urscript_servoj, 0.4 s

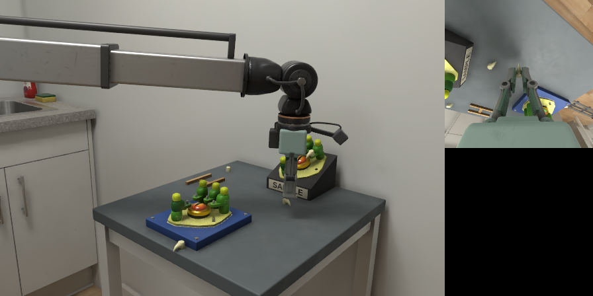R joints 46 86 230 228 0 -86 11, 681 -664 62, 0 0 -100, -84 -54 0, 12. Torso joints 709. Base. Camera 0 -1083 366, 72 64 -27, 67 -74 1
servoj([0.8116, 1.5064, 0.230, 0.228, 0.0014, -1.5085, 0.1938])
rq_move(224)
set_torso([0.709])
set_base([0.000, 0.000, 0.0000])

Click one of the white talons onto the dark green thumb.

servoj([0.8413, 1.5494, 0.170, 0.169, 0.0022, -1.5491, -0.3370])
rq_move(254)
